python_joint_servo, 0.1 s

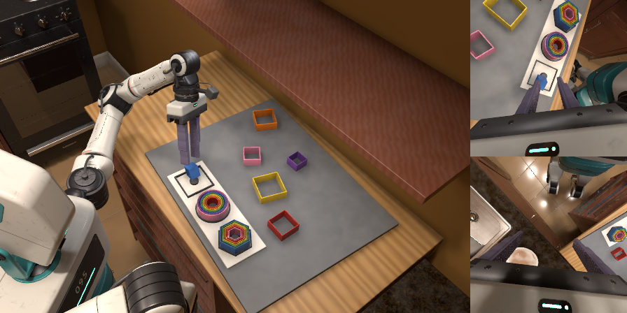R joints 159 9 -139 60 -21 108 -149, 418 -139 1174, 0 0 -100, 0 100 0, 128. L joints 84 102 -44 106 -51 115 9, 262 423 1009, 9 -41 -91, -25 -89 37, 44. Torso joints 214. Base. Camera 553 -322 1911, -14 64 -75, 98 21 0
right.servo_j([2.778, 0.155, -2.422, 1.050, -0.369, 1.884, -2.603])
right.gripper.move(0.128)
left.servo_j([1.459, 1.775, -0.770, 1.848, -0.883, 2.011, 0.165])
left.gripper.move(0.044)
torso.move(0.214)
base.move(0.000, 0.000, 0.000)

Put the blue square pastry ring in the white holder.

right.servo_j([2.776, 0.151, -2.422, 1.035, -0.368, 1.895, -2.606])
left.servo_j([1.142, 1.804, -0.546, 1.783, -0.827, 2.004, 0.240])
torso.move(0.211)
